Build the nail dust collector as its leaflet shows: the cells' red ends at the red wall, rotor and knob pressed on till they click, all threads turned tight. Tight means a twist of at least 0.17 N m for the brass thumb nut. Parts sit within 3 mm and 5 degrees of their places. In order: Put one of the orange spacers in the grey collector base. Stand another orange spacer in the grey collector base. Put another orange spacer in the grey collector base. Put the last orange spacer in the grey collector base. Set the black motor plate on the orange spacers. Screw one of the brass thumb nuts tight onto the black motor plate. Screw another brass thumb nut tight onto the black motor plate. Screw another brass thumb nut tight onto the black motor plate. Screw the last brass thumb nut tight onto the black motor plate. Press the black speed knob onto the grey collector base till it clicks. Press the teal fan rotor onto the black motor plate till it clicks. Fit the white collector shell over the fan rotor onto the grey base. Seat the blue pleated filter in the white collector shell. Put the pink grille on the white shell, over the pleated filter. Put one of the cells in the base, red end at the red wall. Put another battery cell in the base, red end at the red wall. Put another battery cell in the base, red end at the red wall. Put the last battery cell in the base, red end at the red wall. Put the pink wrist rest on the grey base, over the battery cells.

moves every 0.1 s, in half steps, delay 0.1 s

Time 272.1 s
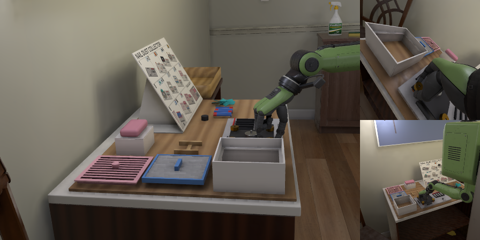C517 R560600519500600500402500482015t514526624i517568625m507545569r490541561e654543537

Rt490507500i510493500
Rt498509500i502491499
Rt508514499i495486497
Rt513517497i492483494
Rt515511498i494488495
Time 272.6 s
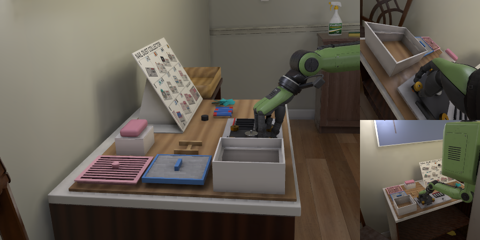C517 R559601519500600500402500482001t502535624i529558625m507545569r490541561e654543537

Ri494488495
Rt514511497i493488495
Rt514512496i493487494
Rt516513496
Rt517514495i495487494
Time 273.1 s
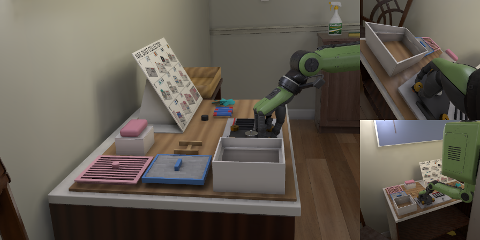C517 R559601518500600500402500481002t503534624i524558625m507545569r490541561e654543537

Rt517515495i495487494
Rt518516495
Rt518517495i497485494
Rt514515496i498486495
Rt514507499i498495498
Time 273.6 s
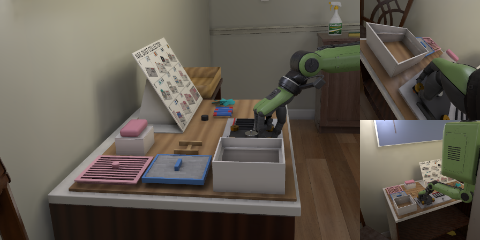C517 R559601518500600500402500481006t502532623i519560625m507545569r490541561e654543537

Rt513496501i497505500
Rt514494501i498508500
Ri498506500
hold
hold
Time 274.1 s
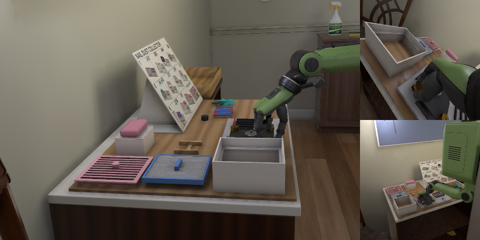C517 R559601519500600500402500482016t516526624i515568625m507545569r490541561e654543537

hold
Rm500500501
Rt499500500m500499504r500499503
Rr500499505
Rm499499504
R499500498505494502500
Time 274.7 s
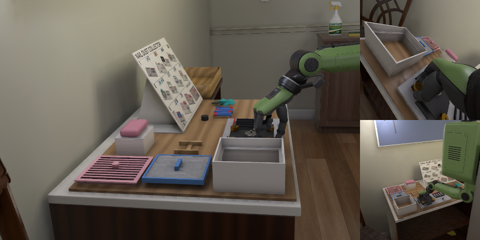C517 R559601519500600500402500482016t515525624i515569625m507544573r490540564e654543537

R501500497508486503500
R501500497511482504500
R502500499513482503500
R502500499513482505500
R501500497512480505500
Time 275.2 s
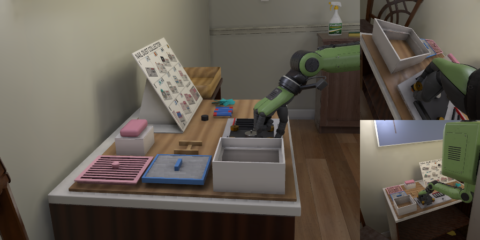C517 R559601519497600508404500470016t515525624i515569625m506543575r490540566e654543537

R501500497513480505500
R501500497512482505500
R501500497508488503500
R500500500503496501500
hold
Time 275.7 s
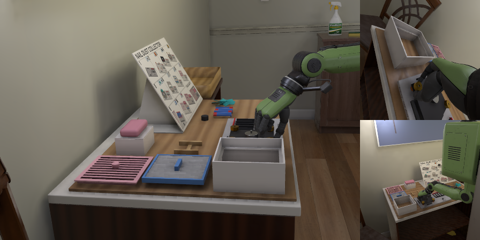C517 R560601519491598517410500456016t515525624i515569625m506543575r490540566e655543535

R500500500
Rt500502500i500498500
Rt500503500i500497500
Rt500503500i500497500
Rt500503500i500496500
hold
Rt500498500i500496500
Rt501512497i502488496m500500499r500500499
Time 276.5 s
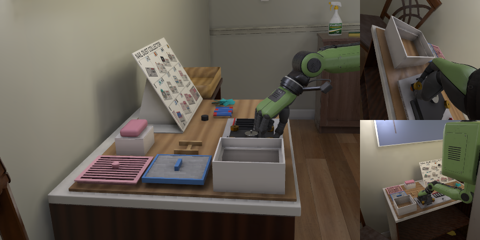C517 R559601519491598517410500456012t515527624i515565626m506543574r490540566e655543536

Rt502527490i504474489m500500497r500500497
Rt503529489i505473488
Rt503530488i506472487m500500497r500500497
Rt503533486i506469485m500500497r500500497
Rt503536483i507465482m500500497r500500497
Rt503537481i507464480m500500497r500500497
Rm500500497r500501497
